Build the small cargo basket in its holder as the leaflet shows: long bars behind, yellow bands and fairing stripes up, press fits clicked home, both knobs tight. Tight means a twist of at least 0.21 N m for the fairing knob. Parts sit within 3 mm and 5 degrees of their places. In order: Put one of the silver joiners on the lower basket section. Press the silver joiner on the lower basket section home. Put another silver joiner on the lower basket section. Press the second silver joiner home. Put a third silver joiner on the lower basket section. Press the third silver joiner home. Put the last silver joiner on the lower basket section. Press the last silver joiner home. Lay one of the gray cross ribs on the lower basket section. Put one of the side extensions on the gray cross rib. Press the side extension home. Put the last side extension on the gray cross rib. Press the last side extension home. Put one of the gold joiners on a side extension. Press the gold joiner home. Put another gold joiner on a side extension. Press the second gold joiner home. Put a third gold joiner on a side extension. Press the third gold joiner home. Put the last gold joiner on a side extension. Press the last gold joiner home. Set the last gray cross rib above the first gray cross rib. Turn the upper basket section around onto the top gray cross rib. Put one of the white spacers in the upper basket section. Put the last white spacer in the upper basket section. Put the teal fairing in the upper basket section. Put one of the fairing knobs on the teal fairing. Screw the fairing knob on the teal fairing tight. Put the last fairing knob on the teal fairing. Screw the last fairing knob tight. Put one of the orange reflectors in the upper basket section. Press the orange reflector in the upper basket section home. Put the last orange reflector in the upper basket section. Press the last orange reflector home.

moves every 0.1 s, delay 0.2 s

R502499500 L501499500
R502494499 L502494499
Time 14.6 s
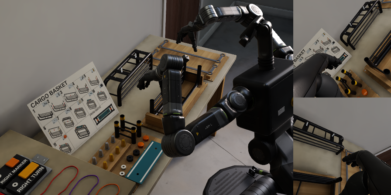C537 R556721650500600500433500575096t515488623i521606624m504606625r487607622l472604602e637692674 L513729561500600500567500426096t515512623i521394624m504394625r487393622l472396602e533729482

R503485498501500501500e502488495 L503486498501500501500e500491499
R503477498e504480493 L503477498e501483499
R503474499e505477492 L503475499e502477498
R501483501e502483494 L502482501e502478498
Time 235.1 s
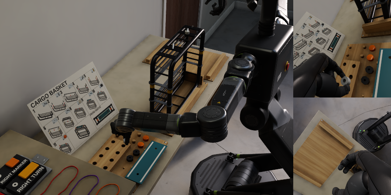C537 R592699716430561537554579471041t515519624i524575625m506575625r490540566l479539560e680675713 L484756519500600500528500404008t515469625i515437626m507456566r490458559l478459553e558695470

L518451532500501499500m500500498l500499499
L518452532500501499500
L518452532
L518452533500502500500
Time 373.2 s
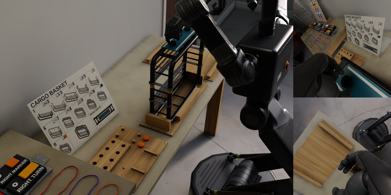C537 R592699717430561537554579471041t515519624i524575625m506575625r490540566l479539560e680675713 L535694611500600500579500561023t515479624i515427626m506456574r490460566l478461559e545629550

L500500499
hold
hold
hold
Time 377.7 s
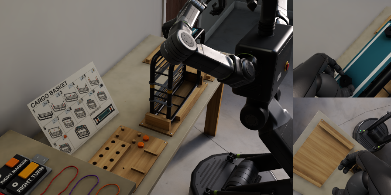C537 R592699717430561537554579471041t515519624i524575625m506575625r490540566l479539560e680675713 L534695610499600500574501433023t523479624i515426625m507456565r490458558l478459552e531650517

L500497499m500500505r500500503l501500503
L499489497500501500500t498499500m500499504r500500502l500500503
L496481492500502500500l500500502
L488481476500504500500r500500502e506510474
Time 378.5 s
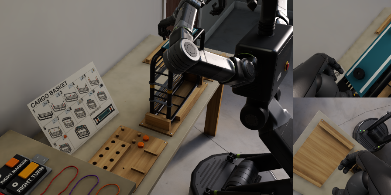C537 R592699717430561537554579471041t515519624i524575625m506575625r490540566l479539560e680675713 L528688597500600500569500428027t516482624i515424625m507456574r490459565l479460559e534658503

L473501447500508500500
L472506448500509500500
L473515451499510500500
L477528458499510501500
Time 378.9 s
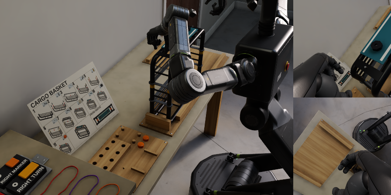C537 R592699717430561537554579471041t515519624i524575625m506575625r490540566l479539560e680675713 L516689576500600501560500420027t516482624i515424625m507456574r490460566l478461560e539676486

L482541467499510500500
L488551479499510500500
L492556488500509500500
L495559494500508501500
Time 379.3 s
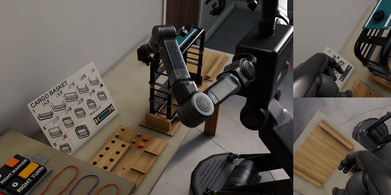C537 R592698716430561537554579471041t515519624i524575625m506575625r490540566l479539560e680675713 L508704562500600500549500413027t516482624i515424625m507456574r490460566l478461560e546691477

L496559496500508501500e517521491
L496559496500508500500e513519494
L496558497500508500500
L496558496500508500500
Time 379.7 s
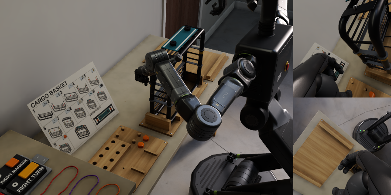C537 R592699717430561537554579471041t515519624i524575625m506575625r490540566l479539560e680675713 L507728560500600500538500408027t516482624i515424625m507456574r490460566l478461560e553700473

L496559496500508501500
L496560496500507501500
L497558497500505500500e495491501
L497552497500504500500e490489504
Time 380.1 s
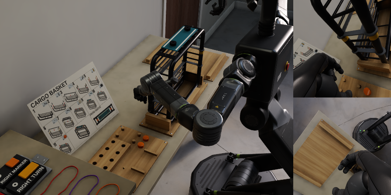C537 R592698717430561537554579471041t515519624i524575625m506575625r490540566l479539560e680675713 L505751558500600500528500404027t516482624i515424625m507456574r490460566l478461560e555701472

L498543498e488491506
L499538499500502501500e488494506
L499534500501502501500
L499534500500503500500
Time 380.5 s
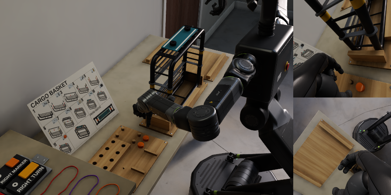C537 R592699717430561537554579471041t515519624i524575625m506575625r490540566l479539560e680675713 L504770557500600500524500403027t516482624i515424625m507456574r490460566l478461560e551697475

L499532500
L500529500500501500500
L500524500
L501514500
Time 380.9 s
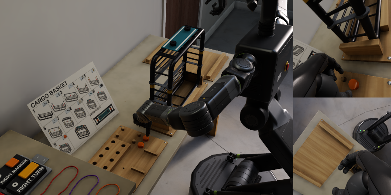C537 R592699717430561537554579471041t515519624i524575625m506575625r490540566l479539560e680675713 L504783557500600500521500402027t516482624i515424625m507456574r490460566l478461560e545696479

L501505500
hold
hold
L500499500
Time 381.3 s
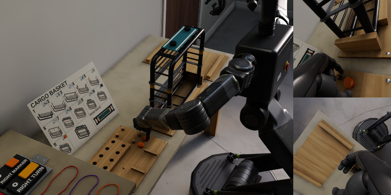C537 R592699717430561537554579471041t515519624i524575625m506575625r490540566l479539560e680675713 L504787557500600500521500402027t516482624i515424625m507456574r490460566l478461560e543696480

hold
hold
L500499502
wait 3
L500510500t499497500i500503500
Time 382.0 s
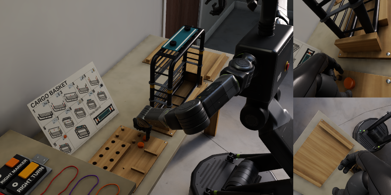C537 R592699717430561537554579471041t515519624i524575625m506575625r490540566l479539560e680675713 L504787558500600500521500402027t516482624i515424625m507456574r490460566l478461560e543696480

L500518499t499496500i500505500e494505507
L500516499t500496500
Lt500497500i500504500
Lt500497500i500504500
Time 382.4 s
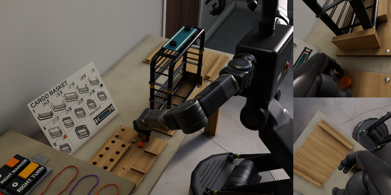C537 R592699717430561537554579471041t515519624i524575625m506575625r490540566l479539560e680675713 L504793557500600500521500402022t515479624i515428625m507456574r490460566l478461560e541698482

Lt500497500i500504500
L501500500t500497500i500504500
Lt500497500i500504500
Lt500497500i500505500
